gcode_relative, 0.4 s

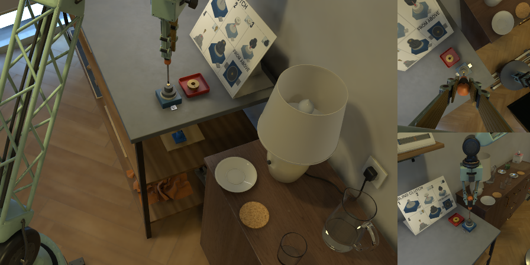R 650 562 260, -3 3 -100, -68 -73 0, 32. Camera 251 -539 1266, 27 56 -78, 92 -39 4

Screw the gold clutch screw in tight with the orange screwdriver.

G91 G1 X0.8 Y0.7 Z-0.2 A0.1 B0.0 C9.8 S0.0
